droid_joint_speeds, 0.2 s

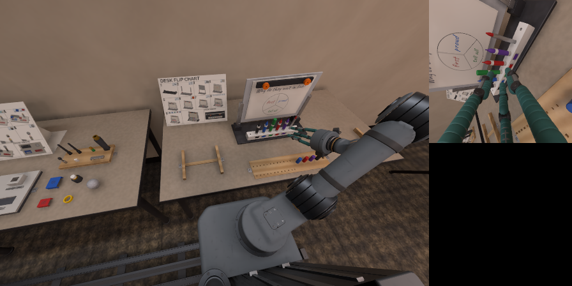R joints 74 -7 33 131 72 66 35, 460 -357 135, 82 19 -54, -10 -88 -47, 33. Torso joints 688. Base. Camera 13 156 734, 60 -11 -79, -17 -98 0

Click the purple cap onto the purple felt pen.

[0.07, -0.21, -0.30, -0.28, -0.46, -0.79, 1.32, 0.74, 0.000, 0.000, 0.000, 0.00]
